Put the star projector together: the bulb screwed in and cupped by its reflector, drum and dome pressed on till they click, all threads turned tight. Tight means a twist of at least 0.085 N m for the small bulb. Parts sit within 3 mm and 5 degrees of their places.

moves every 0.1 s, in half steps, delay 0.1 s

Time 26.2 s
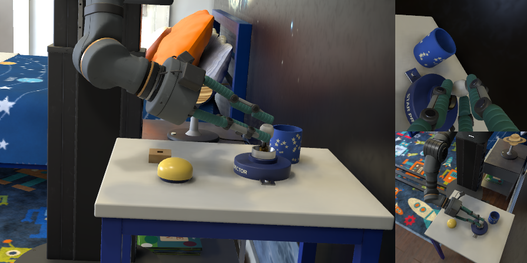C514 R528562496591537519533408521026e459482508

R501504494
R499504495
R497504493
R498504492
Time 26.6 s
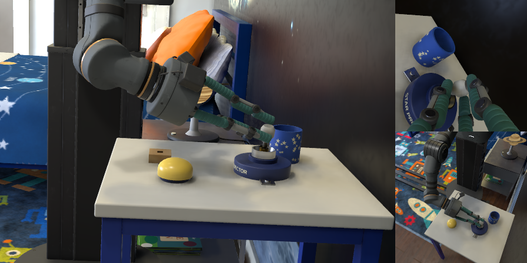C514 R529562496591536519532408521026e459483509

R497504493
R497502498
R499500502
R501502503
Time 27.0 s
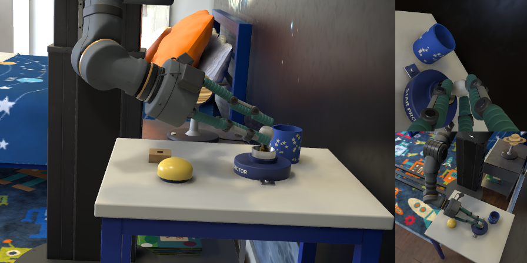C514 R528563495591537518533408521026e458483508

R501504503501498503500
R499506502500498504500
R499506502500500504500
R499506502500500504500
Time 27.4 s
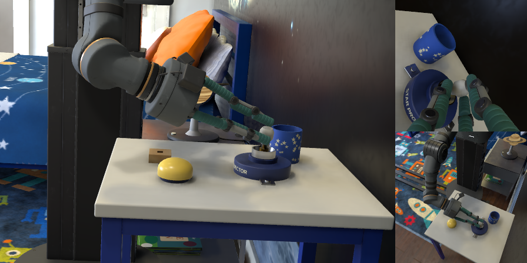C514 R528563495591538518534408522026e459483508

R500502496500500504500
R500504496498502503500
R499506497
R499506497498502503500
